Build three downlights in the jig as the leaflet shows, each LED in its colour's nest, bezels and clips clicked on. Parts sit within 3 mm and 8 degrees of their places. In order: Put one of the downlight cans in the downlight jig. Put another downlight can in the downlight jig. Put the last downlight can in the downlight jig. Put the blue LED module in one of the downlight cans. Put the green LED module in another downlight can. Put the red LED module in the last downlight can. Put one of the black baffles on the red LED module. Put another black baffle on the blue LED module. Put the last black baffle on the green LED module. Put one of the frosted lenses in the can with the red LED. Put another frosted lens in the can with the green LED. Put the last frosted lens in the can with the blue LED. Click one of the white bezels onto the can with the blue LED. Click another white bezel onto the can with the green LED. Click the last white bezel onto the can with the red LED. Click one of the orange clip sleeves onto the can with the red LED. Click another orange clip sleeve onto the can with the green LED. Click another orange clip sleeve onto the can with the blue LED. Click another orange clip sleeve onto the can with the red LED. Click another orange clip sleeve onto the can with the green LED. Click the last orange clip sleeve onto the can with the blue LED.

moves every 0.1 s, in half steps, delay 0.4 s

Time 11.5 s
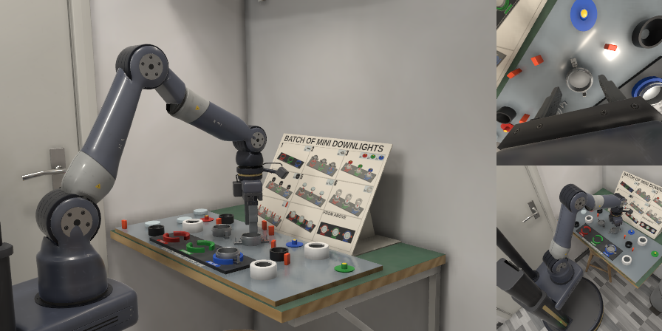C509 R504601613499600500513500401074e446496574

R497498496
hold
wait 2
R498514499
R498530499500502500500
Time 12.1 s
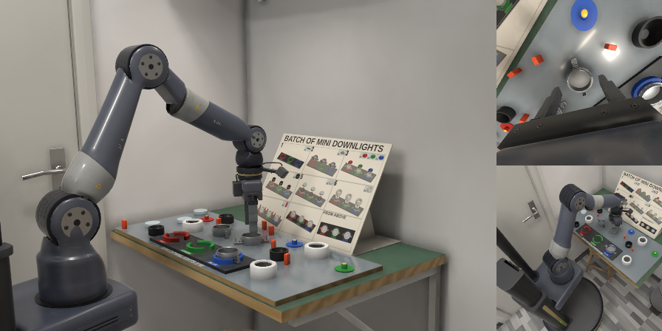C509 R504601613500600500513500401074e446496574

R500536500
R499530497
R499516497
hold
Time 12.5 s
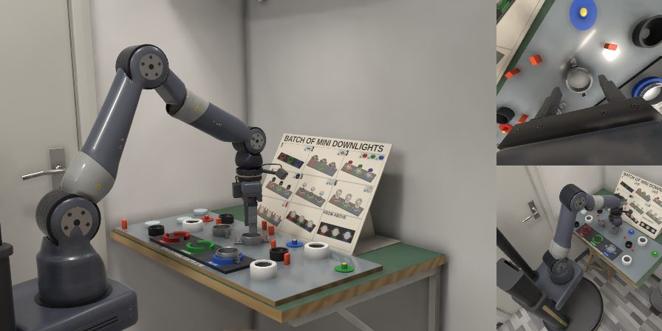C509 R504604613500600500513500401074e447497574

hold
R500498500501500498460
R500500500501500498460
R498500499500500500460
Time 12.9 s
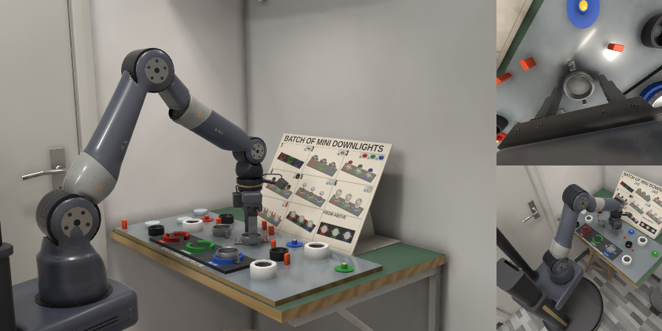C509 R504608613499600500512500401074e449498576

R498498499500500500460
R498498499500500500490
R498498499500500500490
R499500497500500500490
hold
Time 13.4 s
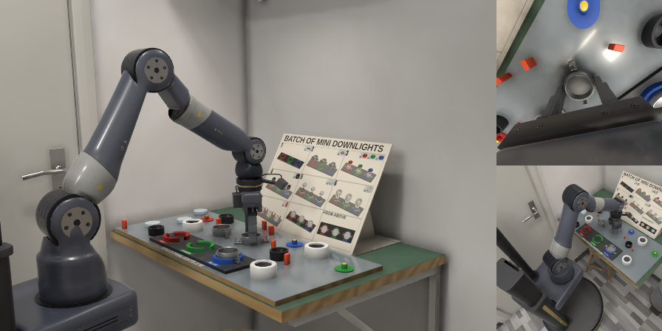C509 R504608613500600500512500401057e448498575

R500498500
R500498500
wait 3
R491476495500510500500
R481456489500526500500
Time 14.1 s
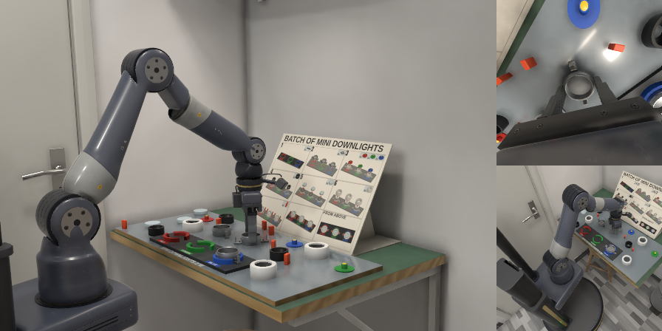C509 R504608613500600500512500401057e448498576

R456452480500548500500
R434464470500564500500
R424474465500572500500
R423486462500574500500
R420494463499576502500
R417498464499572502500
